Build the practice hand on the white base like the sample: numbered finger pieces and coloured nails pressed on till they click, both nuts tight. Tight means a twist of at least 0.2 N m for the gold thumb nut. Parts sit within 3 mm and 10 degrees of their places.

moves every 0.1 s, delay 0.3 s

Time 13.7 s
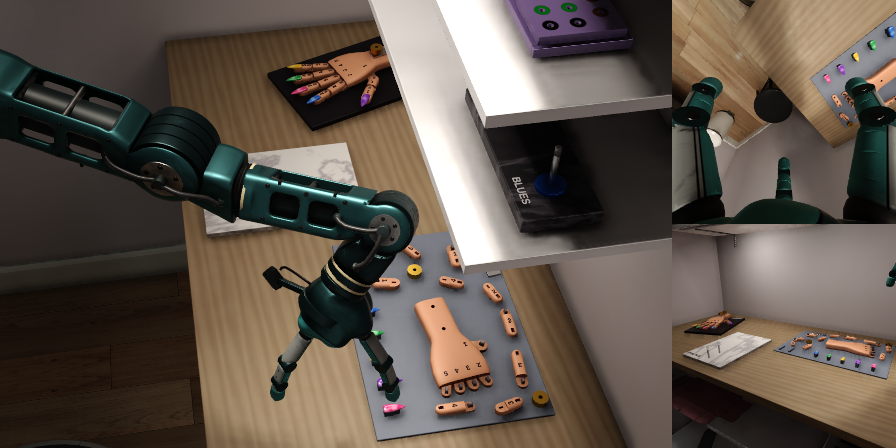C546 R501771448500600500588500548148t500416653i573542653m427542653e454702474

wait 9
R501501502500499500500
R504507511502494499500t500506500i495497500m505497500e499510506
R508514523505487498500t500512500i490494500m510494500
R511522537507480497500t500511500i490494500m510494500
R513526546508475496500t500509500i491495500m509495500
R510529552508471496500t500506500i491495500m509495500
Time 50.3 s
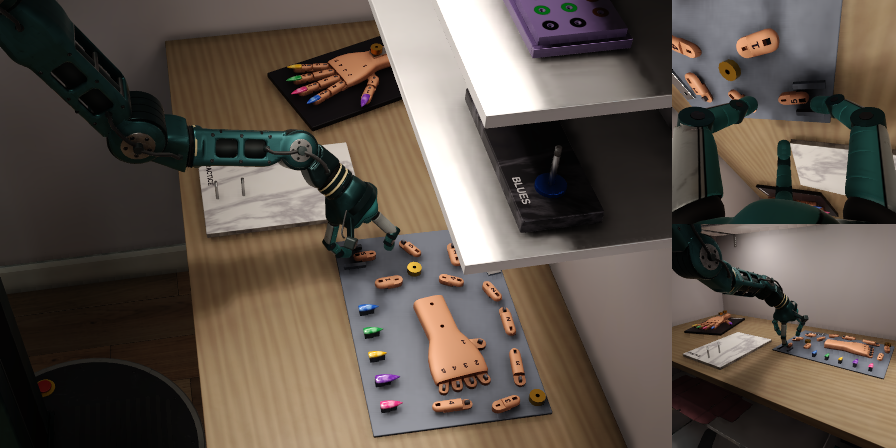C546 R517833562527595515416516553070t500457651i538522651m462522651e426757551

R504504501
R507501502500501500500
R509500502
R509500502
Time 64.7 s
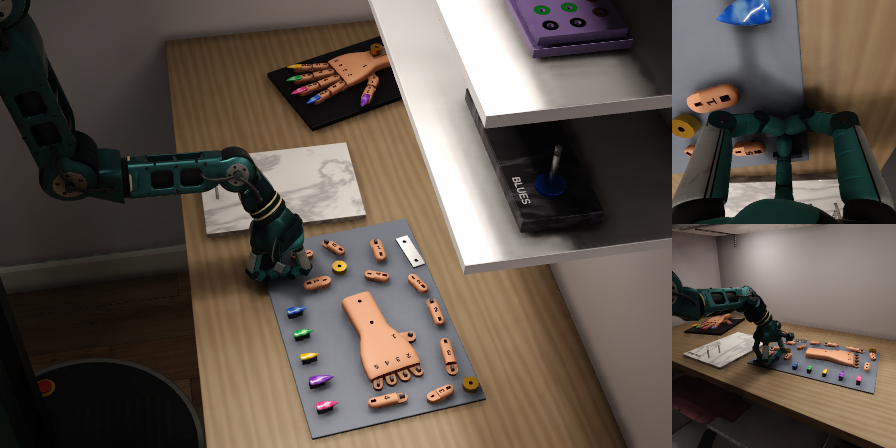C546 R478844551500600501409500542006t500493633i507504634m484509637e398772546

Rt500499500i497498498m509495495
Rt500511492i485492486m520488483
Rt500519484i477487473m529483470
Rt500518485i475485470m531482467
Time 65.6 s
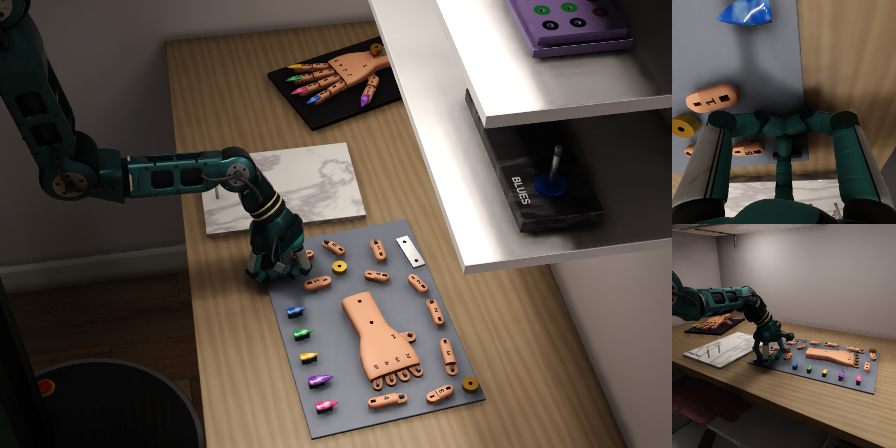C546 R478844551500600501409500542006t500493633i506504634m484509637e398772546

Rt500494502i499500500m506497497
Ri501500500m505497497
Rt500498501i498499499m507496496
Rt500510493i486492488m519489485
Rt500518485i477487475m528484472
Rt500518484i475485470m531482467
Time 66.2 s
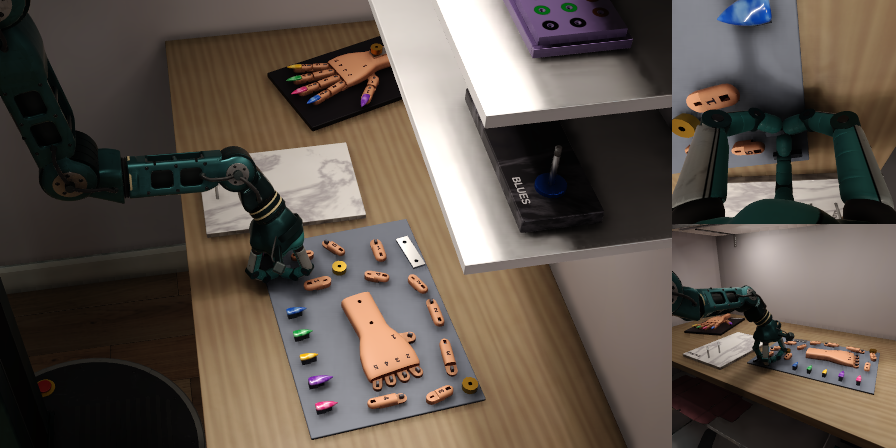C546 R478844551500600501410500543009t500488635i507504635m484509637e398772546

Rt500514488i477487475m529484472
Rt500510490i480489480m525485477
Rt500506493i484491486m521488483
Rt500503496i489493491m517490488
Rt500499499i493496495m512493492
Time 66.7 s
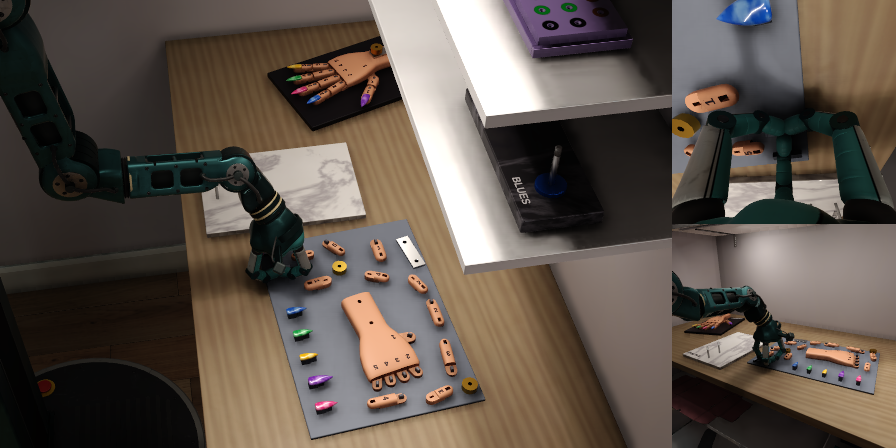C546 R478844551500600501409500542006t500493633i506504634m484509637e398772546

Rt500495501i498499499m507496496
Rt500494502i501500500m505497497
Rt500496502
Rt500508495i488493490m517490487
Rt500517487i479488478m527485475
Rt500520483i474485470m531482467
Rt500515486i476486472m530483469
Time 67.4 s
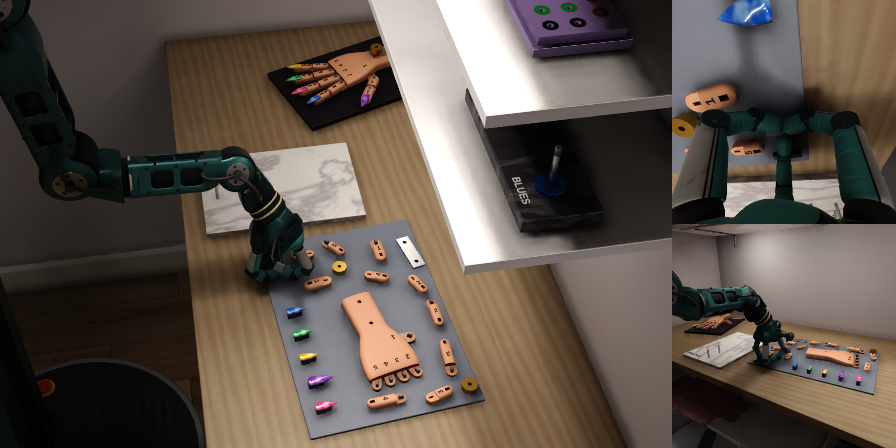C546 R478844551500600501410500543010t500487635i507504634m484509637e398772546

Rt500511489i479488478m527485475
Rt500507492i483490484m523487481
Rt500504495i487492489m519489486
Rt500500498i491495494m514492491
Rt500497500i496498498m509495495
Rt500494502i501500500m505497497
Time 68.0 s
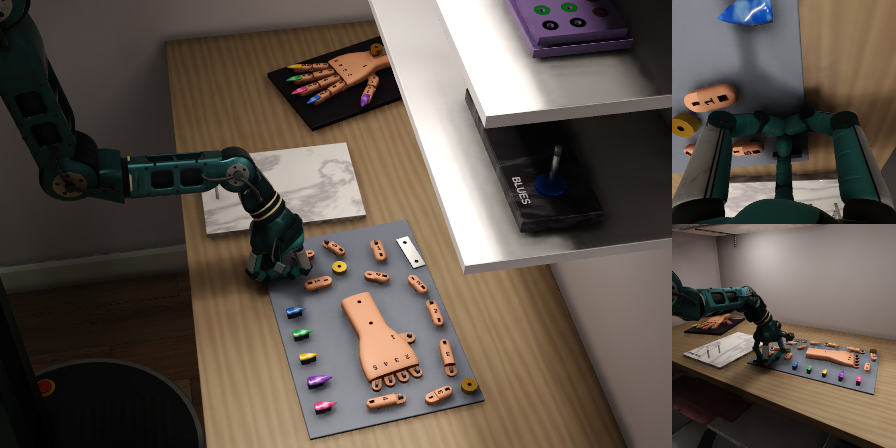C546 R478844551500600501409500542006t500493633i506504634m484509637e398772546

Rm505497497
Rt500499500i497498497m509495494
Rt500511492i485491487m520488484
Rt500519484i476486474m529483471
Rt500518485i475485470m531482467
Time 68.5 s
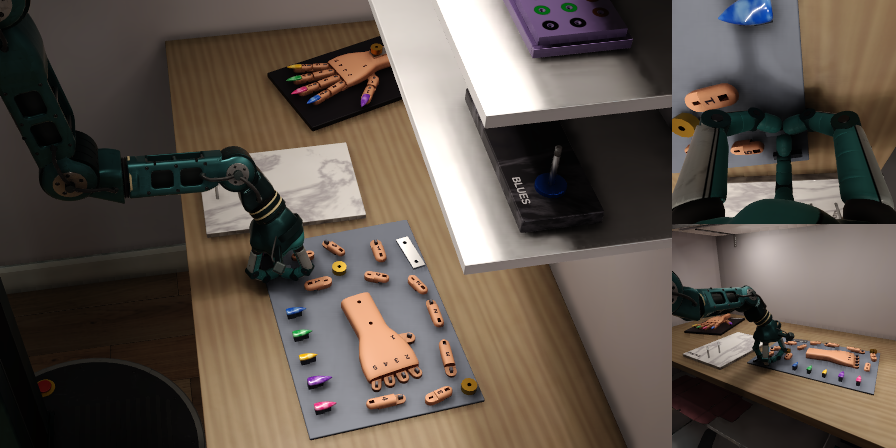C546 R478844551500600501410500543010t500487635i507504634m484509637e398772546

Rt500514488i477487475m528484472
Rt500510491i480489481m525485478
Rt500506493i484491486m521488483
Rt500502496i489493491m517490488
Rt500499499i493496495m512493492
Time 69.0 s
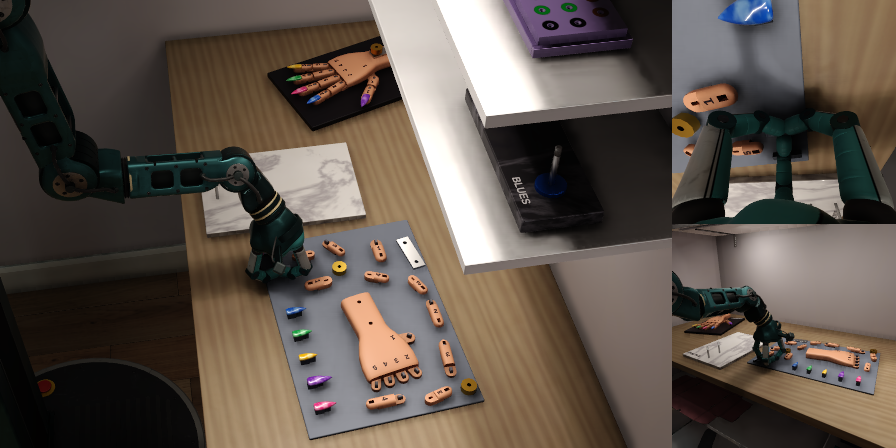C546 R478844551500600501409500542006t500493633i507504634m484509637e398772546

Rt500495501i498499499m507496496
Rt500495502i500500501m505497497
hold
Rt500506496i490495492m515491489
Rt500515488i480489480m525486477
Rt500520483i475485470m531482467
Rt500516487i475486472m530483469
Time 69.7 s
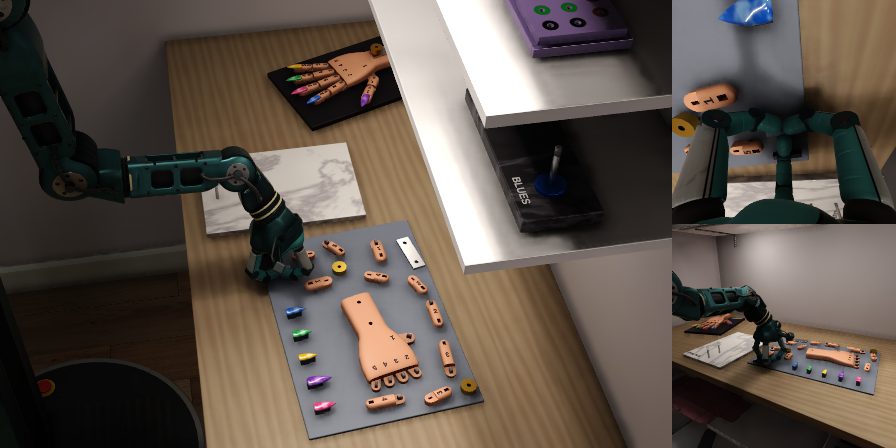C546 R478844551500600501410500543009t500488634i507504635m484509637e398772546

Rt500512489i479488477m527484474
Rt500508492i482490483m523487480
Rt500505494i485491487m520488484
Rt500501495i490494490m517490487
Rt500492500i502501498m508496494
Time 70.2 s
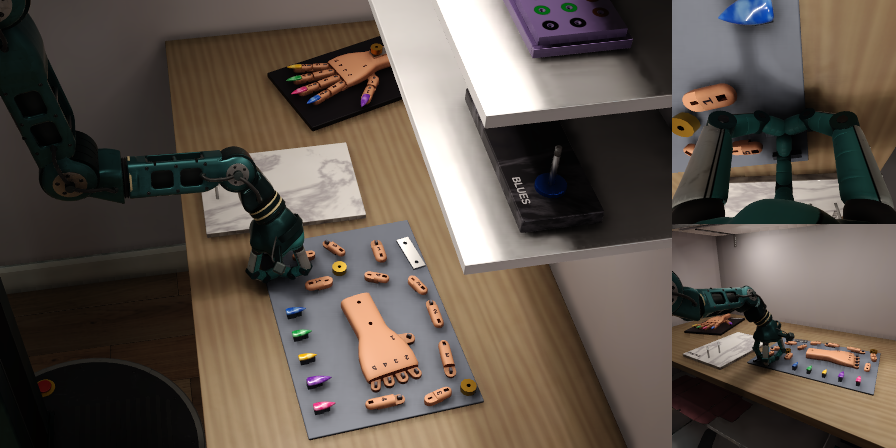C546 R478844551500600501409500542005t500493633i506504634m484509637e398772546

Rt500485504i512507502m499500499
Rt500485504i515508502m497502499
Rt500491503i514508504
Ri506504501m497502500
Ri501501500
Ri499499500
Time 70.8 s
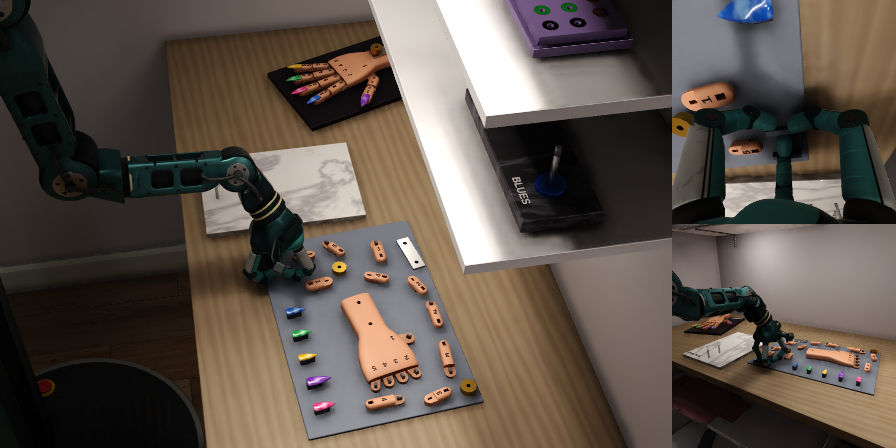C546 R477844551500600500410500543024t500478636i517510636m483510636e398772546

R503500502500493500500t500501500i498499500
R506500504499486500500m500500501
R505501503499488500500
R502503502t500502500i499499500m500500501
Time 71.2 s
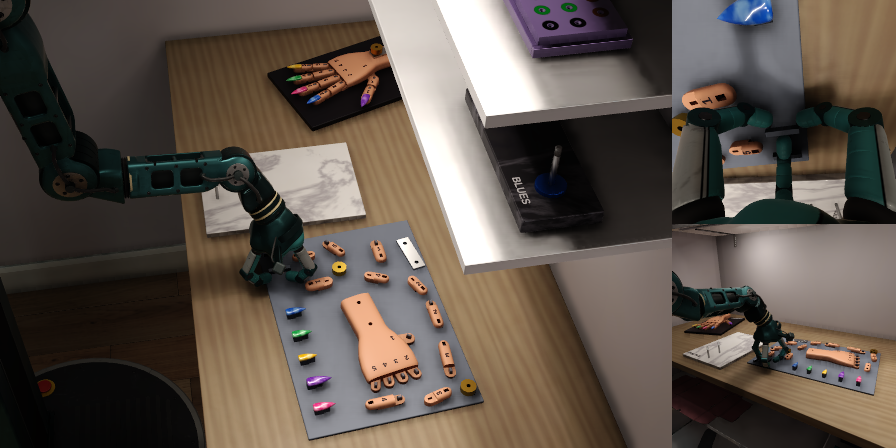C546 R478844551500600501410500543029t500477636i520512636m481511636e398772546

Rt500505500i496498500m503498501
Rm503498501
Rt500504500i496498500m503498501
R500503500499500500500t500504500i496498500m504498500
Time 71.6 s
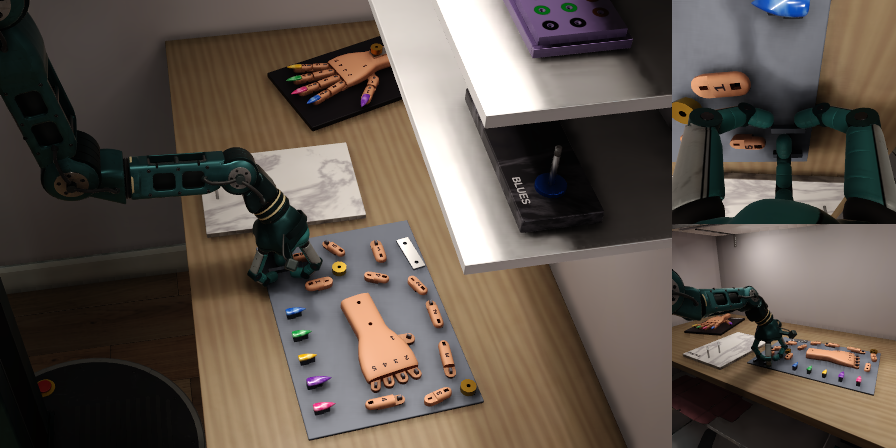C546 R479844552500600500404500529026t500479636i519511636m483510636e399772546

Rt500504500i496498500m499501500
Rt500504500i496498500
Rt500504500i496498500
Rt500504500i496498500
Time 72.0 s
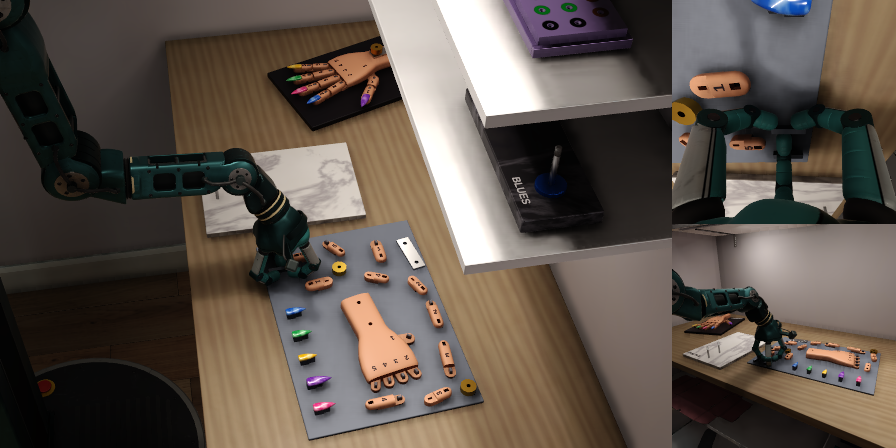C546 R479844552500600500404500529015t500484636i514508636m487508636e399772546

Rt500504500i496498500
Rt500499500i496498500
Ri496498500
Ri496497500
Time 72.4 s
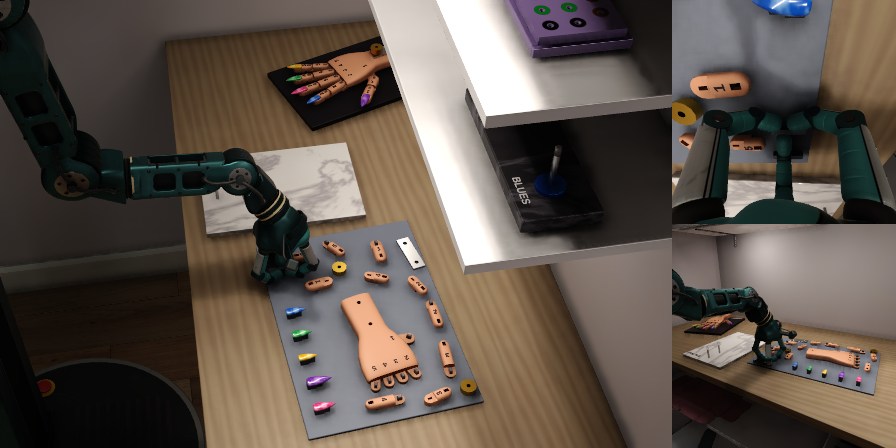C546 R479844552500600500404500529010t500489636i510506636m486508636e399772546

Ri495497500
Rt500502499i497498498m502499499
Rt500512492i485492486m515491489
Rt500519484i477487473m524486477
Rt500520482i473485467m528484471
Rt500518483
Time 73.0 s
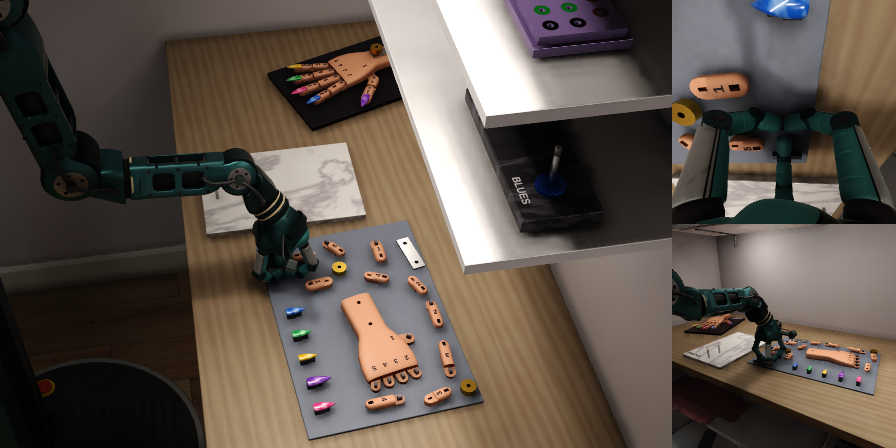C546 R479844551500600499404500529007t500491635i507504636m485508635e399772546

Rt500519483i473485468m529483471
Rm529483470
Rt500518482
Ri474485469
hold
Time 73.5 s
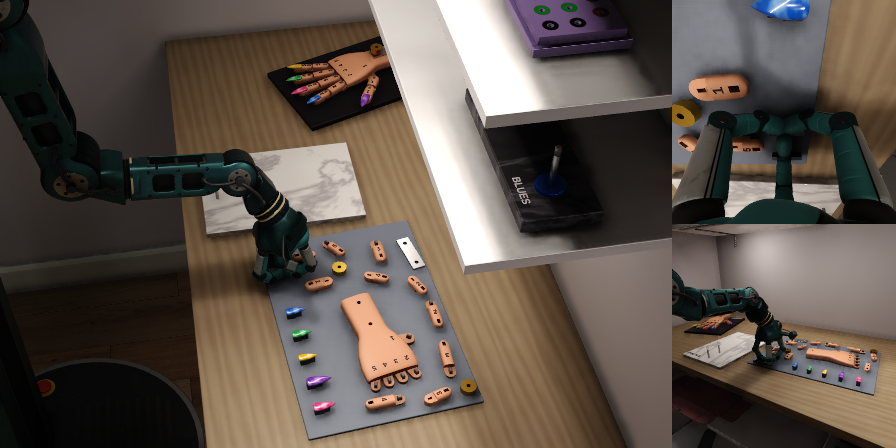C546 R479844551500600500404500529004t500494634i506503635m485509636e399772546

hold
R494501501500501500500
R488501500500502500500
R481501498
R478501497499502501500
R477501496499503501500
R478501495499504500500
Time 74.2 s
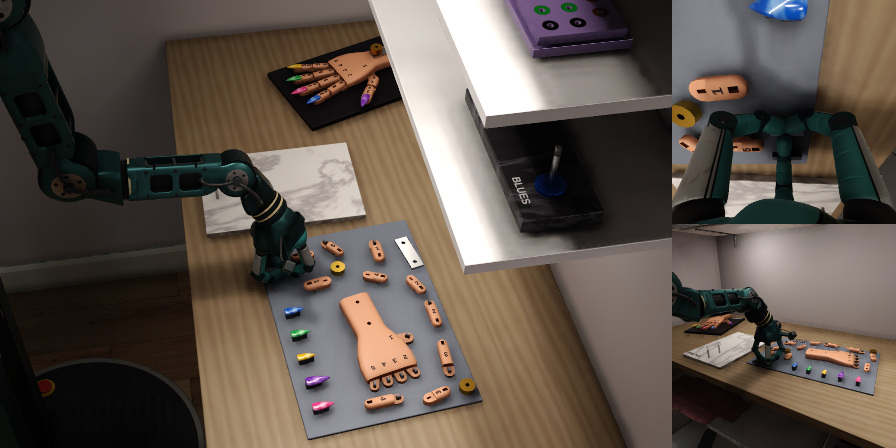C546 R478844551501600500404500529004t500494635i506503635m485509636e397772545

R479501495m530482469
R479501495500503501500
R479502495500504501500i474485468
R478501495499504501500
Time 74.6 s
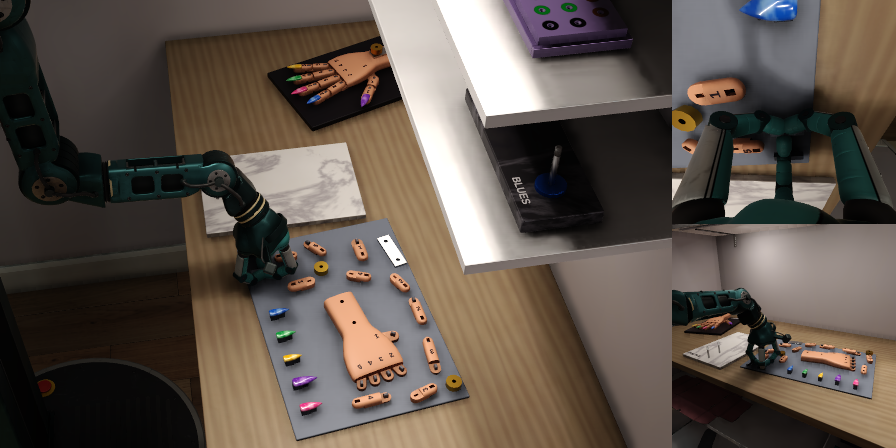C546 R469844550501600500405501532004t500494635i506503635m484509636e387773544

R477501495499504501500
R478502495
R479502495499504501500
R478502495499504501500
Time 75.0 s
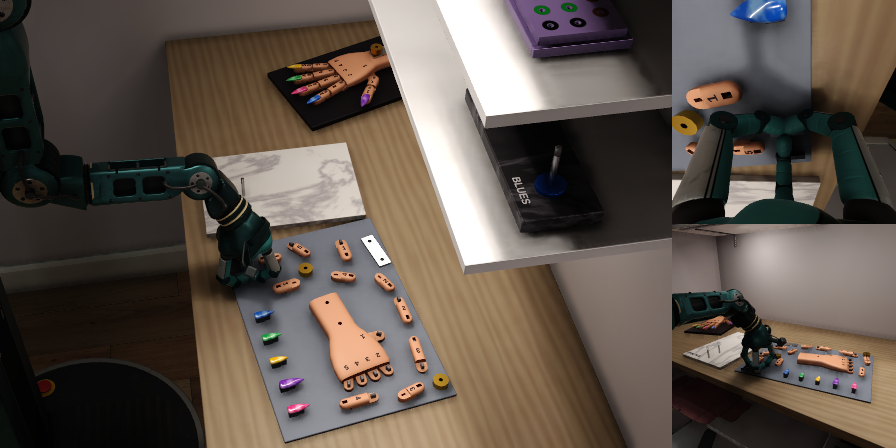C546 R463844549501600500406500534004t500494635i506503635m484509636e382773543

R478502495499504501500
R480502495
R485502496499503501500
hold
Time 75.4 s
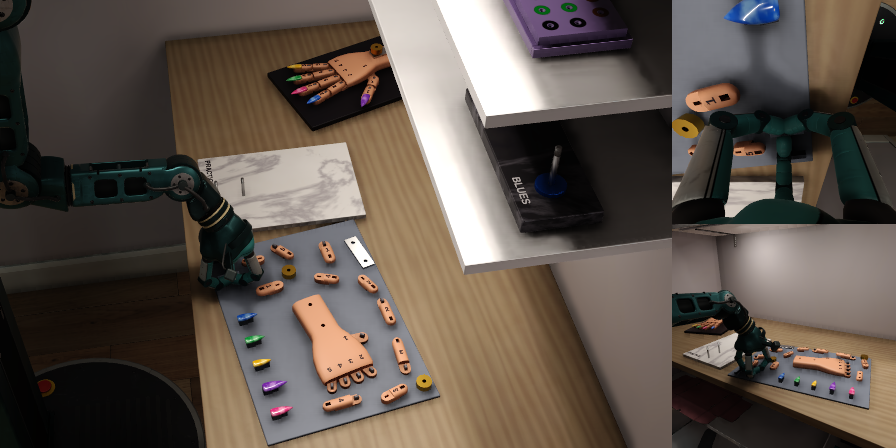C546 R455844547501600501407501537004t500494635i505503635m484510636e373772541

hold
hold
R500500500500500500500t500516484i476486472m529483472
Rt500512487i480488477m526485477
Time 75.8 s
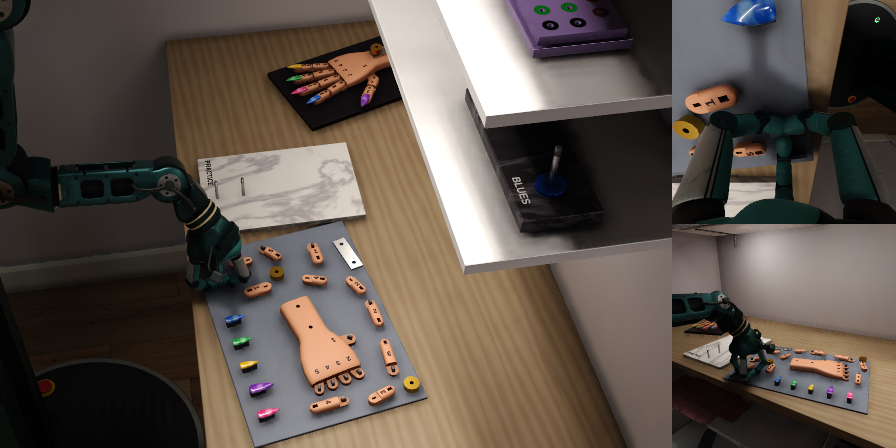C546 R451844546501600500407500538005t500494635i505503635m483510636e371771540

Rt500508490i484491483m522487483
Rt500505493i488493488m518490488
Rt500501496i493496493m513492492
Rt500498498i498499496m509495495
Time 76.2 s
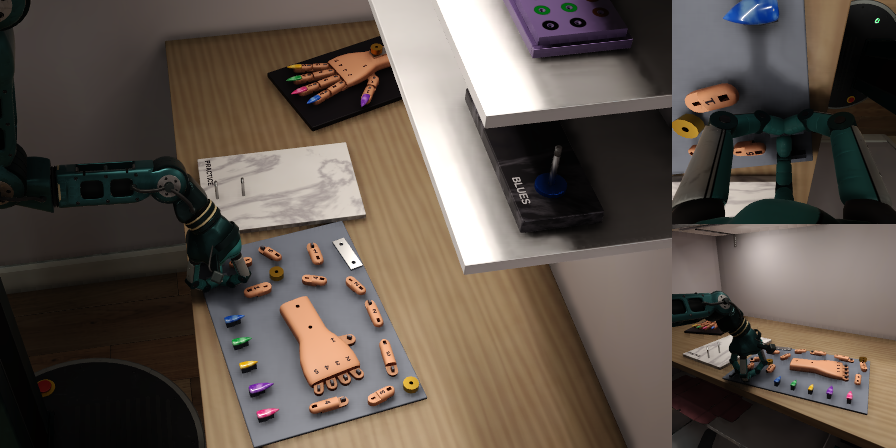C546 R451844546501600501407500537005t500494635i505503635m484509637e371771540

Rt500496499i500500497m507496496
Rt500491501i507504500m503498498
Rt500486503i513508502m499501499
Ri514508503m498501500
Ri511506502m497502500
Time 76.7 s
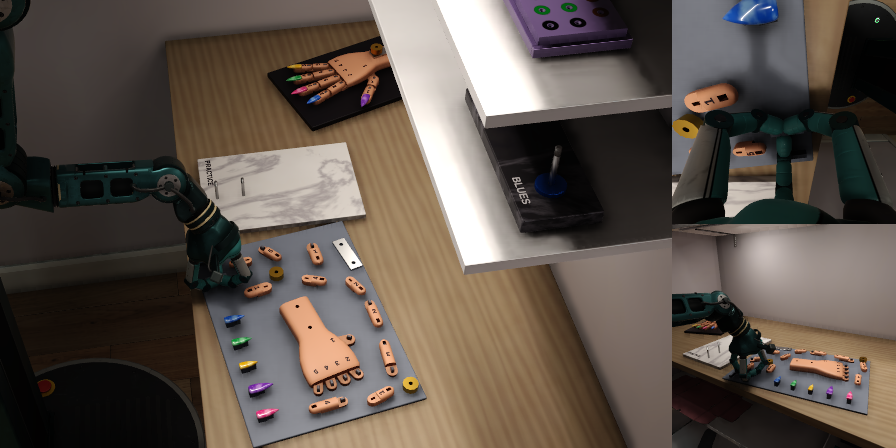C546 R451844546501600501407500537007t500490633i506504635m484509637e371771540

Rt500498501i504502501
R500495500m498501500
R500488500t500501500i499500500m498501501
R500485500m500500501
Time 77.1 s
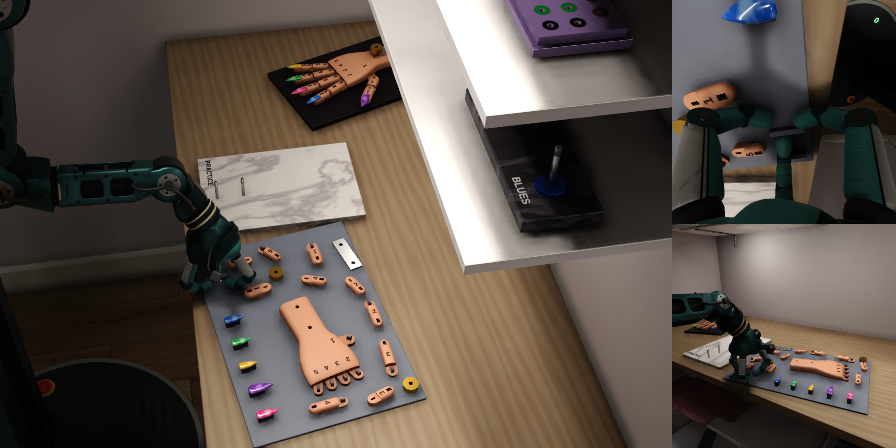C546 R451844546501600500407500538028t500477636i520511636m482510636e371771540

R500484500
R500479500t500501500m501500500
R501473500t500501500i499499500
R509467492
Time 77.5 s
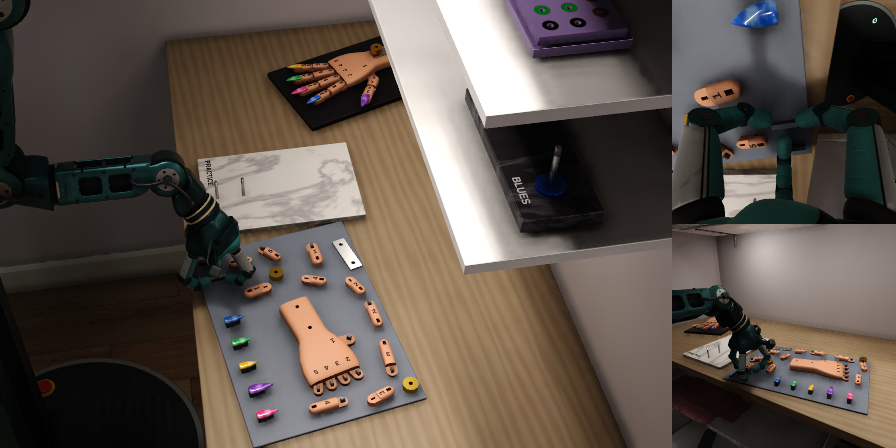C546 R451839546501600500408501538029t500477636i520511637m481511637e370771540

R521465481
R528473476
R526487477
R517497484
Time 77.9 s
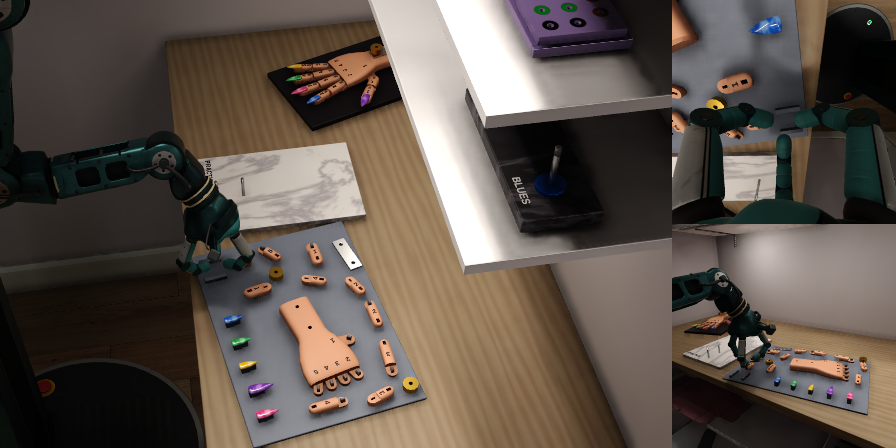C546 R453826544501600501408501538027t500478636i519511637m481511637e373772542

R507500493
hold
hold
hold
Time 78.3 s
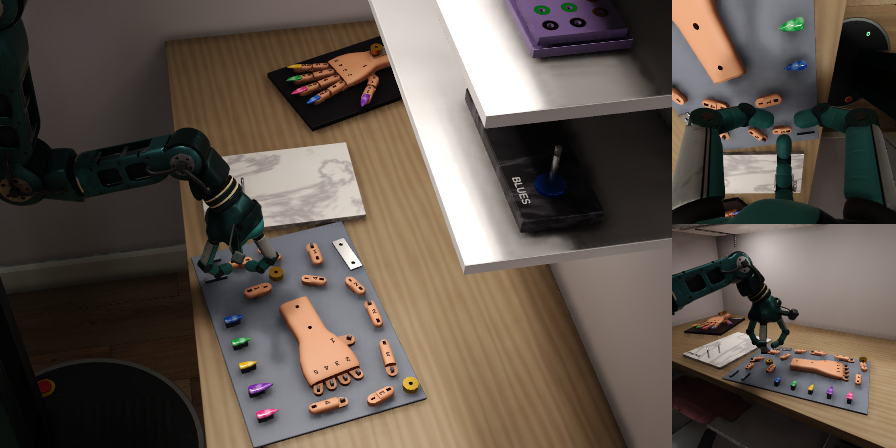C546 R462821536500600501407500538027t500478636i519511637m481511637e380772544

hold
Rt500496504i503502504m497502504
Rt500481513i517510513m483510513
Rt500461517i537521517m463521517
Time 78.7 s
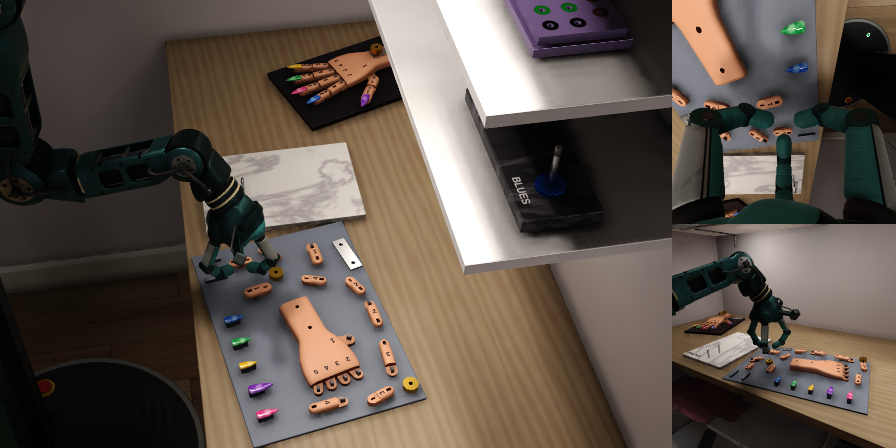C546 R463821535501600500407500538027t500478636i519511637m481511637e381772544

Rt500448512i546526512m454526512
Rt500457504i539522503m461522503
Rt500474498
hold
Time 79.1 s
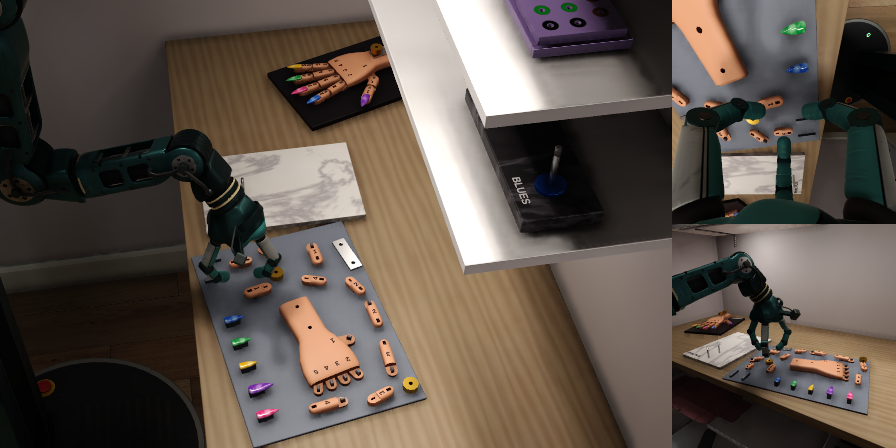C546 R463821535501600500407500538082t500451652i543525653m457525653e381772544

hold
R504499496500503500500t500502500i500500499m500500499
R509499492500506500500t500512500i495497500m505497500
R515500487500508500500t500515500i490494500m510494500
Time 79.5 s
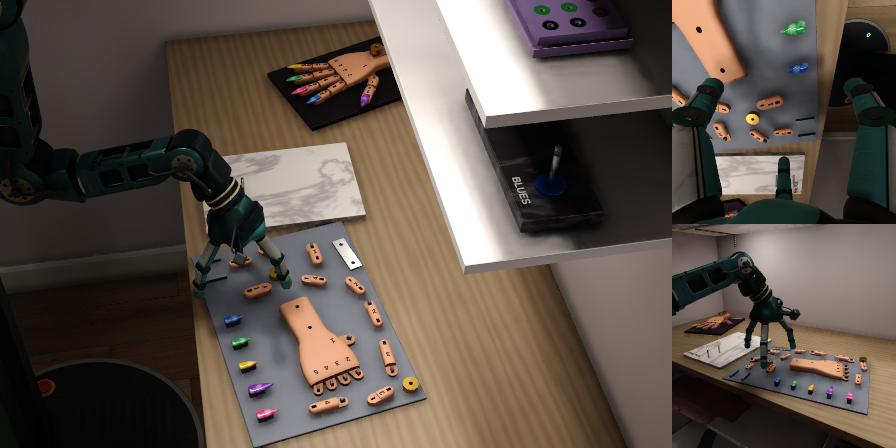C546 R463821535501600500407500538148t500416653i572542653m428542653e381772544

R519501484500510500500t500511500i490494500m510494500
R523500480500513500500t500506500i490494500m509495500
R525499478500515500500t500504500i490495500m509495500
R526499476499516500500t500504500i490494500m509495500
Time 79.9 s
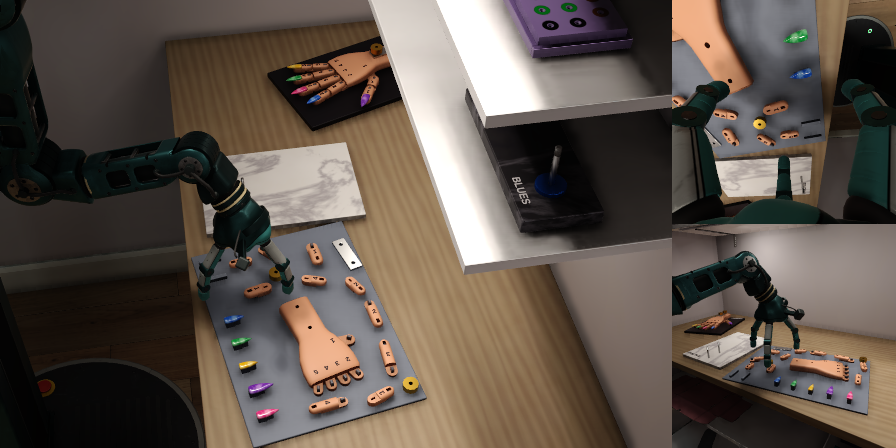C546 R467821531501600501412500547132t500429653i565538653m435538653e387773544

R526500476499516500500t500505500i490494500m509495500
R526500476500516500500t500506500i490494500m509495500
R527500476500516500500t500507500i496498500m508495500
R527501476499516500500t500508500i496498500m503498500
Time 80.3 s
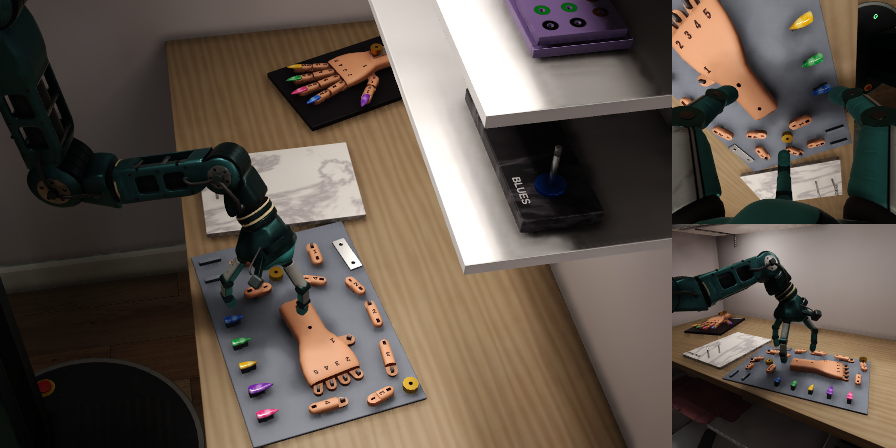C546 R478821521500600500424500565110t500434653i553531653m446531653e401772541

R526502477499515500500t500508500m503498500
R524506479499514500500t500501500i492495499m507496499
R521511481499513500500t500498500i499499500m501499500
R514514487500509500500t500502500
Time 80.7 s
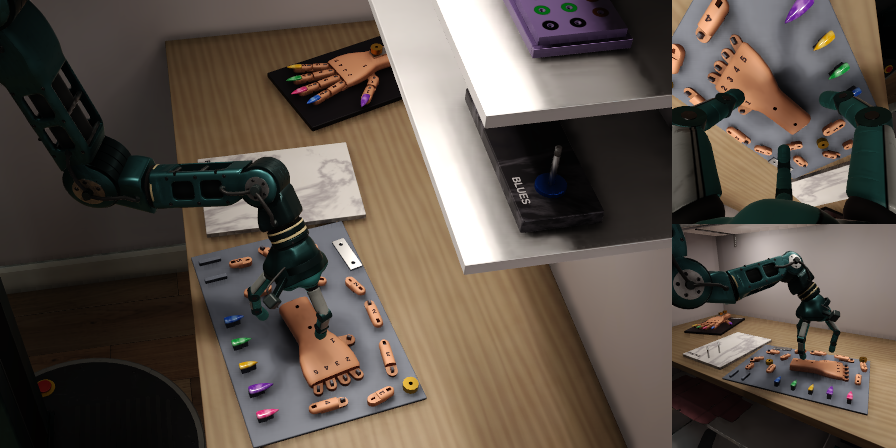C546 R489822510500600500442500582094t500443653i547527653m453527653e417767537

R508515493500505500500
R503513497
R501509499
R500506500
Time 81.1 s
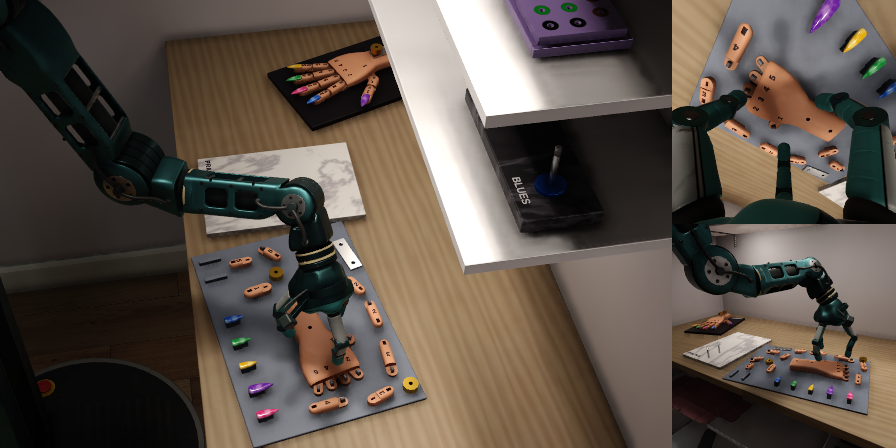C546 R497827503499600500457499590089t500445653i544525653m455526653e426763534

R500504500
hold
R500501500
hold
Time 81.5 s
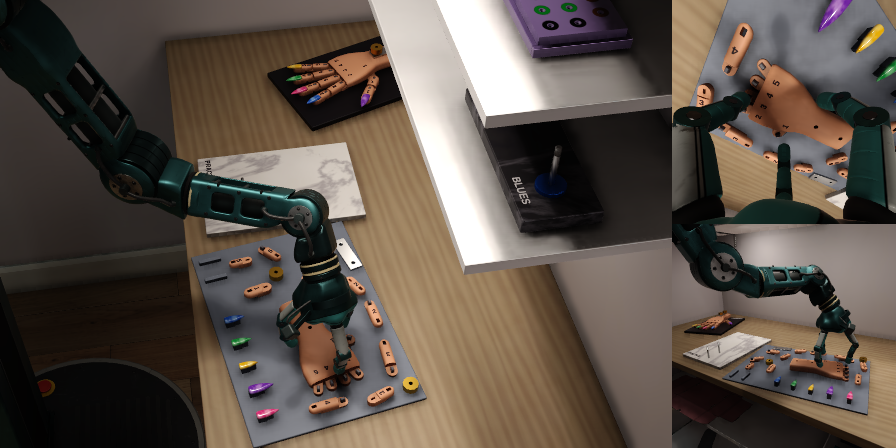C546 R498830503500600500457500590088t500447653i545526653m455526653e427762534

hold
hold
R500505501
R500511501
R501513501500499499500
